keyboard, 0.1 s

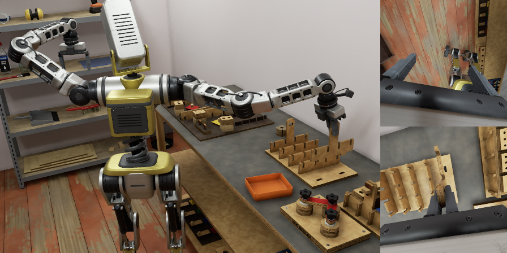R 505 657 1362, 27 95 11, 39 0 -92, 9. L -574 492 1858, 0 100 0, 100 0 -1, 110. Base. Camera 1713, -2 41 91, 100 6 0

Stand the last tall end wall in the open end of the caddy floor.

R> f18 s2 x9
